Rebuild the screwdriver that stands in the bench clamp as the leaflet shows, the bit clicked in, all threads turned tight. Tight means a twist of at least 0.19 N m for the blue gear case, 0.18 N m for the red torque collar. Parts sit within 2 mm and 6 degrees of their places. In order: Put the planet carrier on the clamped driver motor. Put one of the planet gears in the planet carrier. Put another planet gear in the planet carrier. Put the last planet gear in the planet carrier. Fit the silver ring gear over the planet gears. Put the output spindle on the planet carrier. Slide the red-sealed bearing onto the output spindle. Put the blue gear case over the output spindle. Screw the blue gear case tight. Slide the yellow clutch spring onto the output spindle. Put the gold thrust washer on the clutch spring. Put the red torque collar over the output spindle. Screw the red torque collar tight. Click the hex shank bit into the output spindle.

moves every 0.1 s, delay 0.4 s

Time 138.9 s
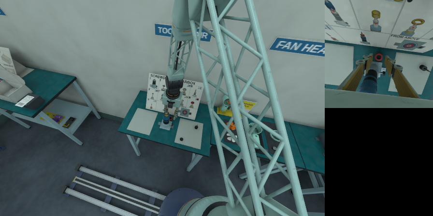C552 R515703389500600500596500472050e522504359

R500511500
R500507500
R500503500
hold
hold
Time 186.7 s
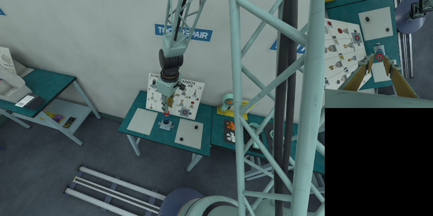C552 R508656375500600501444501417034e524467323

R545531494500487499500
R545531495501487499500
R545530495501487499500
R544530494501487498500
R544530495500487498500
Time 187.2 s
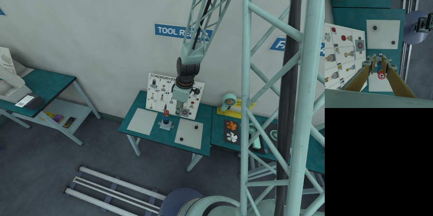C552 R531670372499600499465499406022e539475335

R541529495500488499500
R535524496500490499500
R527520497501492499500
R516514497501495498500
R509509498
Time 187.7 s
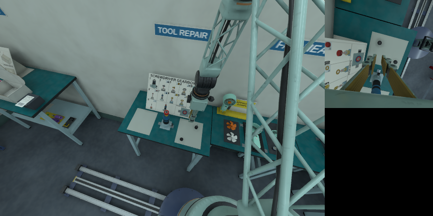C552 R551684370499600500485500401022e552484346

R503504499500499499500
hold
hold
R500500500
hold
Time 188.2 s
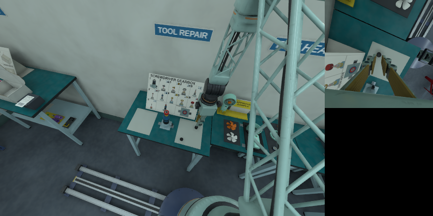C552 R563693369500600500498500400022e562492352

hold
R500506500
R500513500
R500520500
R499522500
